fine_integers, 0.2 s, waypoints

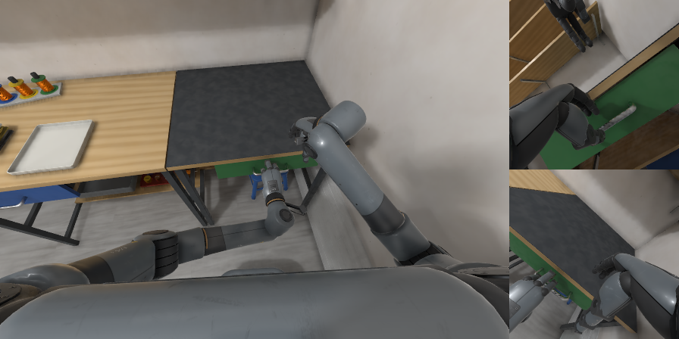R 516 -171 903, 0 0 -100, 98 19 0, 90, tips 16 -7 124, 28 100 125, 6 100 125, -13 40 67. L 514 -87 740, 70 6 -71, -71 -9 -70, 35, tips 17 -24 124, 26 -69 125, 6 -81 127, -13 -40 67. Base. Head -3 57. Camera 120 -4 1388, 54 -3 -84, -5 -100 0
51585,-17128,90256,-19989,-24209,54,8998,1647,-682,12369,2842,9979,12526,560,9953,12507,-1311,4031,6663,51390,-8736,74003,-18553,16525,-7016,3467,1682,-2395,12370,2556,-6941,12464,560,-8085,12658,-1308,-3995,6667,0,0,0,-506,10000

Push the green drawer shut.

51571,-17129,90281,-19995,-24212,57,9012,1660,-690,12377,2865,9970,12529,560,9976,12506,-1332,3980,6696,49718,-7757,75063,-18710,16690,-6786,3992,1682,-1895,12370,2556,-7441,12464,560,-7485,12458,-1329,-4028,6653,-6,0,-5,-504,9998
